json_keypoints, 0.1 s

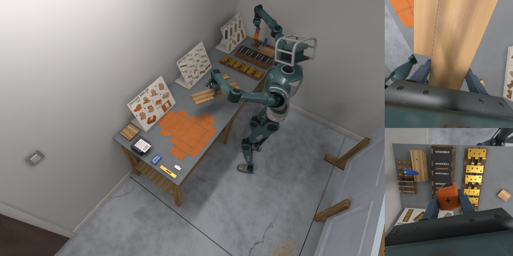R 397 -671 374, -22 -2 -98, -7 100 0, 42. L 525 182 246, 2 0 -100, 76 -65 1, 76. Base. Camera 151 1458 1614, 23 -52 -82, -91 -42 1
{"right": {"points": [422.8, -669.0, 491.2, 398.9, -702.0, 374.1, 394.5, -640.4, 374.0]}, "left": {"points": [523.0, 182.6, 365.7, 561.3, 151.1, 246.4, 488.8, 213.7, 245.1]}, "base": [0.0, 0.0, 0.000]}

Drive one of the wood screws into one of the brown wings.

{"right": {"points": [422.0, -669.2, 492.4, 397.9, -697.2, 375.3, 394.2, -645.2, 375.2]}, "left": {"points": [522.8, 182.5, 368.0, 556.9, 154.1, 248.5, 492.0, 210.2, 247.5]}, "base": [4.6, 32.8, 0.049]}
